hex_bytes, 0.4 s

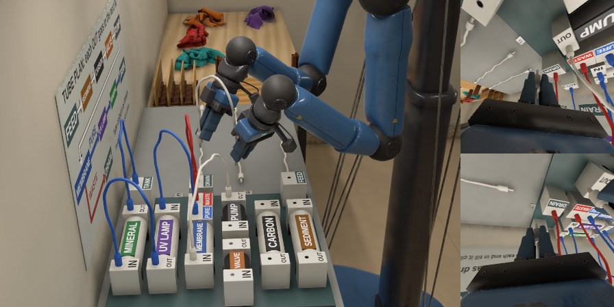R -84 677 1348, -44 87 -24, 45 -2 -89, 13. L 4 692 1266, -38 85 36, -73 -4 -68, 13. Base. Camera 848, -1 48 88, 100 3 0

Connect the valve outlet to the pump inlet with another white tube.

7FB800806800800800FEB7FC803800800800800FFF72681A92F
